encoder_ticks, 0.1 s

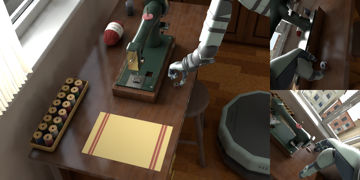R joints 149 -4 71 88 70 -23 2, 465 58 356, 0 0 -100, 100 0 0, 81, tips 13 -10 103, 18 89 104, 3 90 105, -11 90 102. L joints 127 16 -25 118 -36 21 -63, 464 318 38, 9 18 -98, -87 50 1, 23, tips 13 -14 105, 13 -64 106, 5 -37 62, -8 -34 56. Torso joints 669. Camera 268 1339 1109, 24 -63 -73, -95 -30 -6
3746,2006,2853,3050,2846,1789,2070,81,13,-10,103,18,89,104,3,90,105,-11,90,102,3498,2225,1763,3393,1634,2285,1335,23,13,-14,105,13,-64,106,5,-37,62,-8,-34,56,669

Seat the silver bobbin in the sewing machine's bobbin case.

3746,2007,2854,3052,2846,1790,2071,81,13,-10,103,18,89,104,3,90,105,-11,90,102,3491,2225,1765,3391,1635,2290,1335,23,13,-14,105,13,-63,105,5,-37,63,-8,-34,56,669
